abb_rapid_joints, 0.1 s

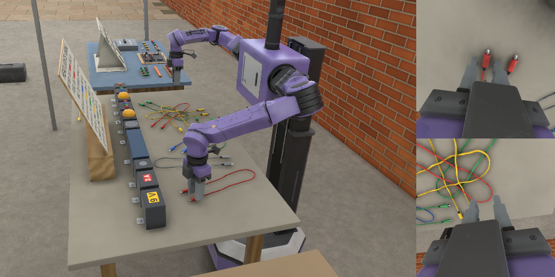R joints 136 87 51 129 -46 -115 77, 382 -339 945, 0 0 -100, 3 -100 0, 30. L joints 133 67 25 100 -57 -76 62, 474 431 830, 0 0 -100, 34 -94 0, 30. Torso joints 699. Base. Camera 744 1380 1569, -27 -84 -47, -96 28 5
T_ROB_R: MoveAbsJ [135.5,87.5,51.2,128.6,-46.3,-115.1,77.1], vmax, fine, tool0;
T_ROB_R: g_MoveTo 30.0;
T_ROB_L: MoveAbsJ [133.0,67.2,24.9,99.5,-56.6,-75.6,61.5], vmax, fine, tool0;
T_ROB_L: g_MoveTo 30.1;
Set_torso [699.0];
Set_base [0.0,0.0,0.0];

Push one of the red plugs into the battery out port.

T_ROB_L: MoveAbsJ [130.4,66.3,25.0,98.7,-57.6,-72.6,60.0], vmax, fine, tool0;
